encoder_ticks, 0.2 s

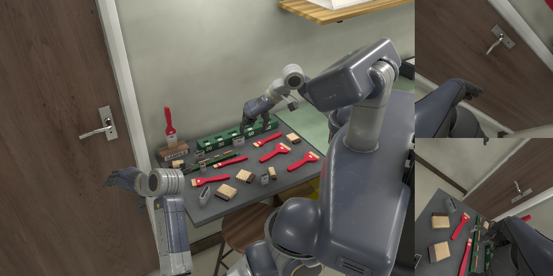R joints 79 64 -54 117 82 -90 -17, 416 -288 206, 15 -7 -99, 75 66 7, 41, tips 15 8 125, 15 85 126, 6 43 74, -10 40 66, -21 39 60. L joints 43 64 -58 108 34 -79 23, 578 180 230, 38 8 -92, -90 27 -35, 96, tips 15 12 123, 21 -106 124, 4 -106 125, -13 -107 122, -28 -104 102. Torso joints 521. Base. Camera -32 650 959, 45 -66 -60, -85 -52 -7
2941,2780,1435,3380,2985,1021,1855,41,15,8,125,15,85,126,6,43,74,-10,40,66,-21,39,60,2542,2777,1393,3276,2432,1145,2309,96,15,12,123,21,-106,124,4,-106,125,-13,-107,122,-28,-104,102,521,0,0,2048

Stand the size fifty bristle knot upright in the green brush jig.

2951,2723,1396,3386,2982,1034,1731,41,15,9,125,15,85,126,6,43,74,-10,40,66,-21,39,59,2542,2777,1393,3276,2432,1145,2309,96,15,12,123,21,-106,124,4,-106,125,-13,-107,122,-28,-104,102,521,0,0,2048
